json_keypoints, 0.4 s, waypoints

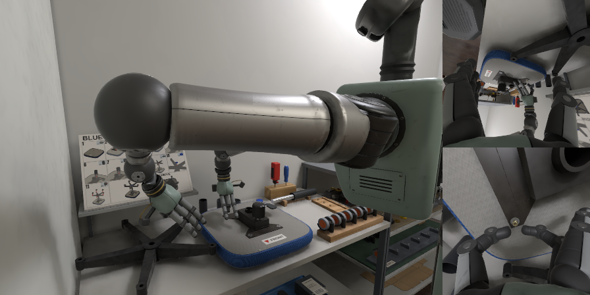R 665 -63 90, -8 0 -100, -84 54 6, 16, tips 0 -17 129, 23 99 132, 0 16 131, -23 103 129. L 523 291 223, 7 -54 -84, 99 13 0, 126, tips 0 76 145, 23 -74 147, 0 -74 147, -23 -74 147. Base. Camera -57 690 568, 69 -70 -17, -71 -70 -2
{"right": {"points": [674.1, -62.6, 209.7, 679.6, -72.6, 88.9, 649.8, -53.4, 91.2], "thumb": [0.0, -17.5, 128.8], "index": [23.0, 99.1, 132.3], "middle": [0.0, 15.8, 130.9], "ring": [-23.0, 102.6, 129.3]}, "left": {"points": [515.0, 356.0, 323.1, 595.7, 300.6, 222.3, 451.0, 281.1, 223.0], "thumb": [0.0, 75.7, 144.9], "index": [23.0, -74.0, 146.6], "middle": [0.0, -74.0, 146.6], "ring": [-23.0, -74.0, 146.5]}, "base": [0.0, 0.0, 0.000]}

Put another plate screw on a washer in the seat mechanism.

{"right": {"points": [652.3, -112.4, 269.7, 657.2, -123.3, 149.0, 629.2, -101.4, 151.1], "thumb": [0.0, -17.3, 128.9], "index": [23.0, 103.4, 129.1], "middle": [0.0, 15.3, 130.8], "ring": [-23.0, 102.4, 129.6]}, "left": {"points": [514.8, 355.6, 323.4, 595.5, 300.3, 222.5, 450.7, 280.8, 223.3]}, "base": [0.2, 0.2, -0.001]}
